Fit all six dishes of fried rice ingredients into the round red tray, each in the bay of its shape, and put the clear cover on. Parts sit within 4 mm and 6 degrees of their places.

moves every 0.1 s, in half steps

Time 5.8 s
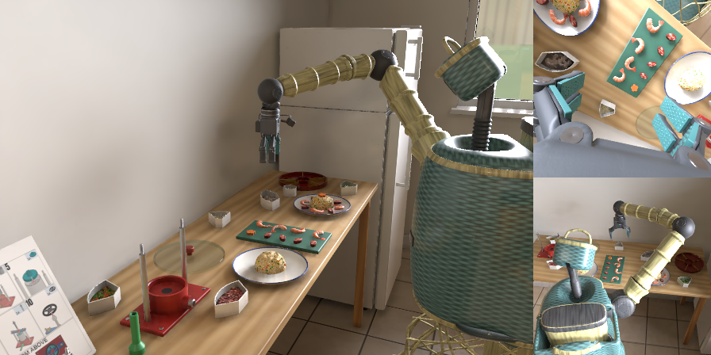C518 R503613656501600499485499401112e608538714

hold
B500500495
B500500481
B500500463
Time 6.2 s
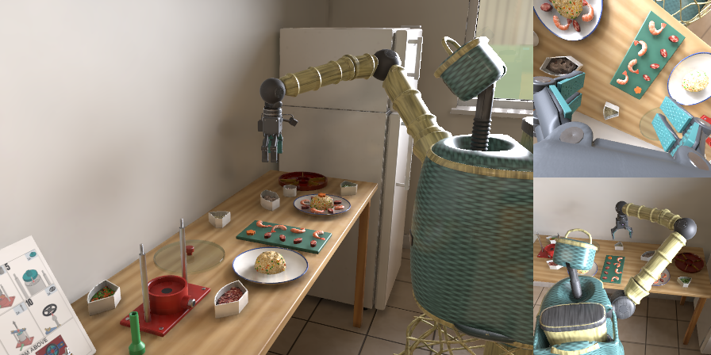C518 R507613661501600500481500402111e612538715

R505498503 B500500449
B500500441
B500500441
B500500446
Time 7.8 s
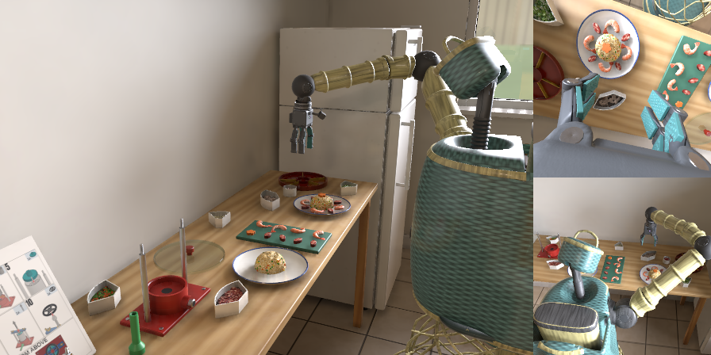C518 R534615702500600499458499409079e652539722

R486554574e493536526
R485572587e488546531
R484584593e484546530
R482590595e481546526
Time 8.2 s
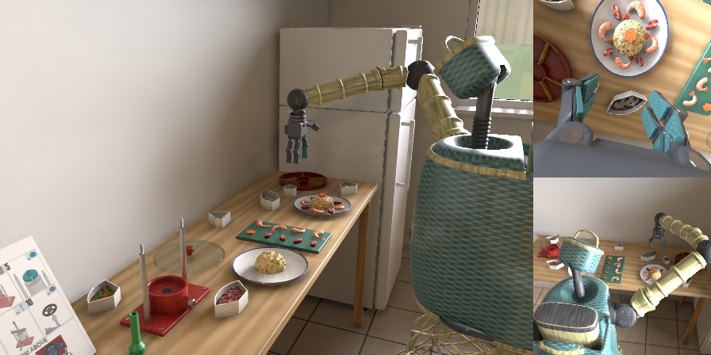C518 R530632721500600498458499409079e649549728

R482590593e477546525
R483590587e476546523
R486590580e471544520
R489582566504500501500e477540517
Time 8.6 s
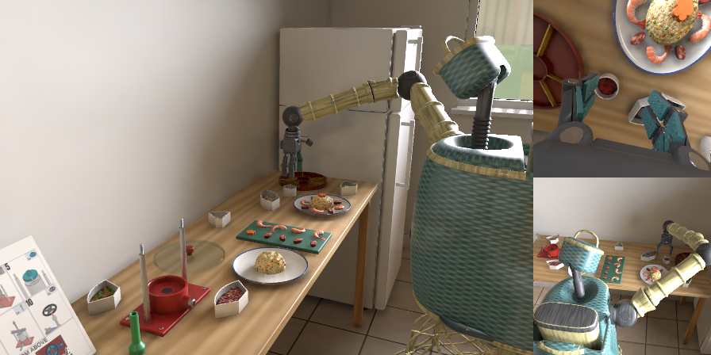C518 R527652740501600499458499409079e643559733

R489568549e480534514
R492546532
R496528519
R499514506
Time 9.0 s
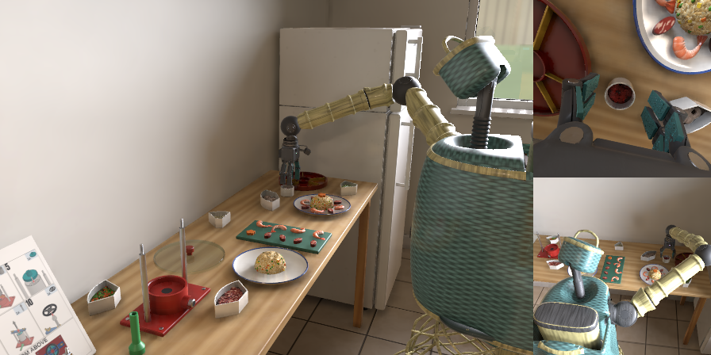C518 R525661747500600500458500409079e640564735

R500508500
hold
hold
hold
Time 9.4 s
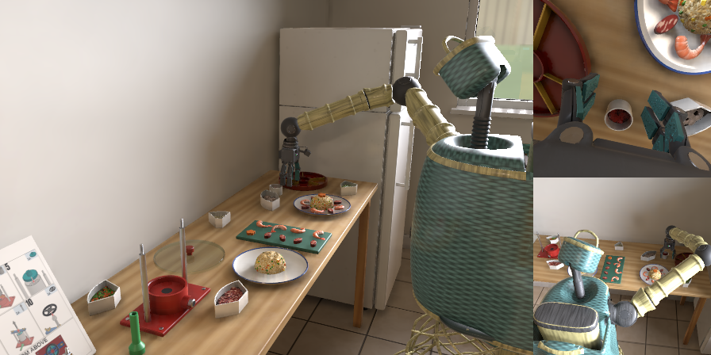C518 R526662747500600500458500409079e639565735

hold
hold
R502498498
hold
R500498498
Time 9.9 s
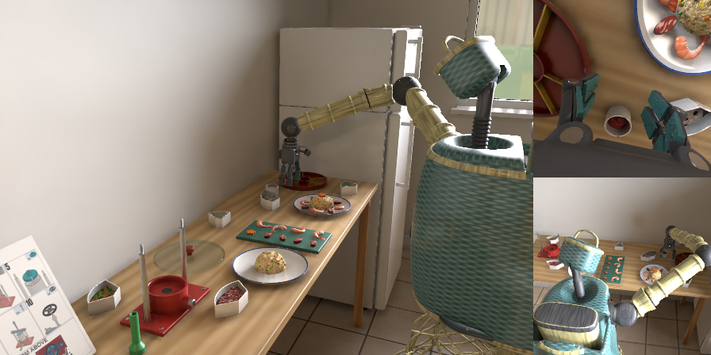C518 R526662747500600500458500409079e640565735

hold
hold
R494490501
R486484503
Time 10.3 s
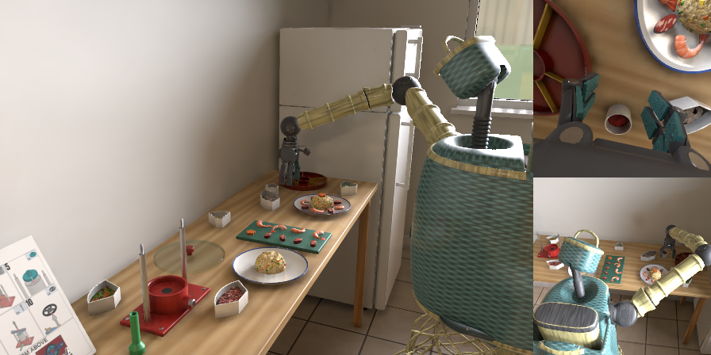C518 R525661747500600500458500409079e639564735

R474488503
R463494508
R449498512e451508491
R444498515e445514491
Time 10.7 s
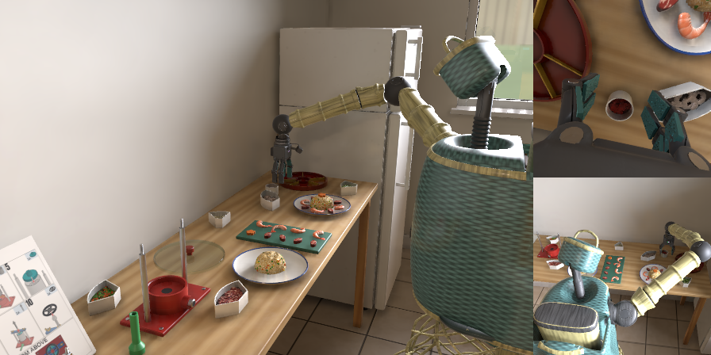C518 R517659749500600500458500409079e631564733

R447500513
R457498509
R471500506
R482504504
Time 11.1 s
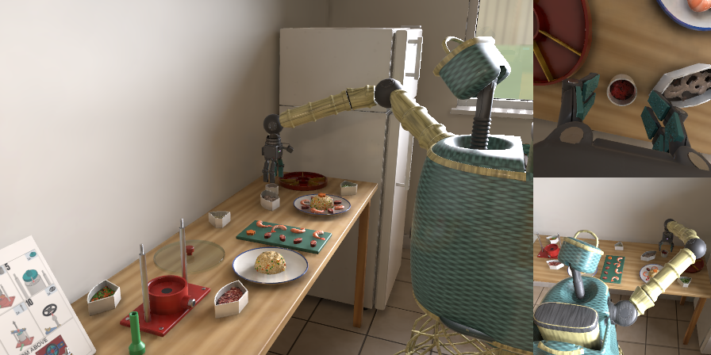C518 R507660752500600500458500409079e621566731

R492506502
R498506500500500500500
hold
R502500498
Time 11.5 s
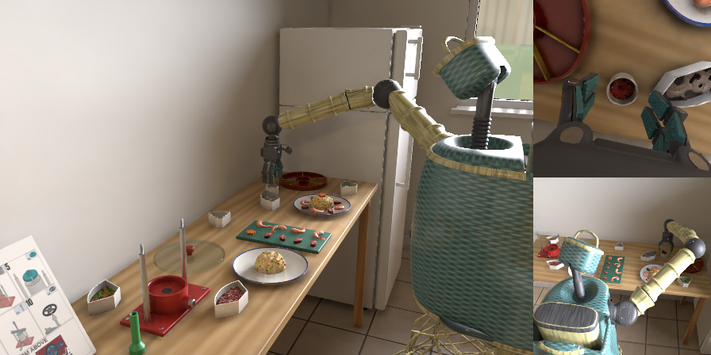C518 R506661752500600500458500409079e620567731

hold
hold
R498510498
R498522498
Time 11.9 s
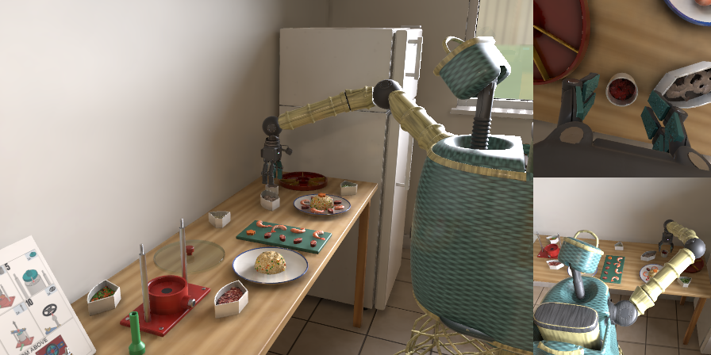C518 R506663752500600500458500409079e620567731

R500532498
R500534498e495518507
R500528498
R500518500
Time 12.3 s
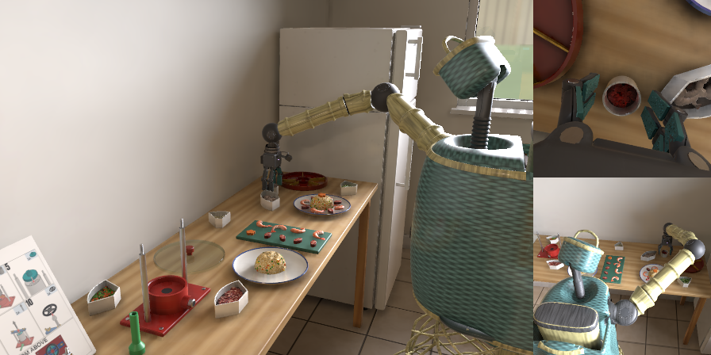C518 R506670752500600500458500409079e618570732

R500506498
hold
R500498498500500500472
hold
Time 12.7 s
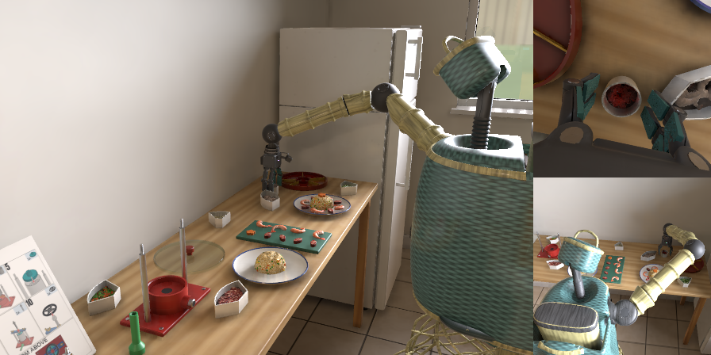C518 R506670752500600500458500409072e618571732

hold
hold
R502496498
R502484498
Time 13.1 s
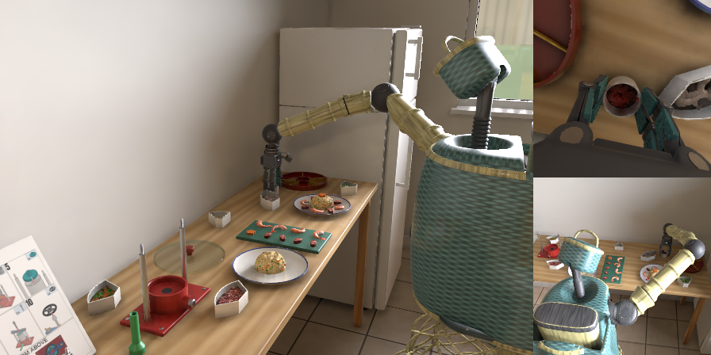C518 R506670752500600500458500409055e618571732

R500464500
R503438504
R510422508e524474497
R520432518e531482502
